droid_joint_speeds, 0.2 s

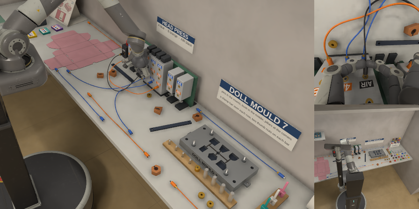R joints -15 53 -26 99 -103 -41 37, 675 10 94, 22 20 -95, -14 97 18, 0, tips 0 -13 159, 30 126 156, 0 7 161, -30 126 156. Torso joints 867. Base. Camera -28 -1224 1107, 42 62 -66, 86 -51 6

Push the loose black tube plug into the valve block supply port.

[-0.02, -0.04, -0.02, 0.02, -0.02, -0.02, 0.03, 1.00, 0.000, 0.000, 0.000, 0.000, 0.000, 0.000, 0.000, 0.000, 0.000, 0.000, 0.000, 0.000, 0.000, 0.000, 0.000, 0.00]
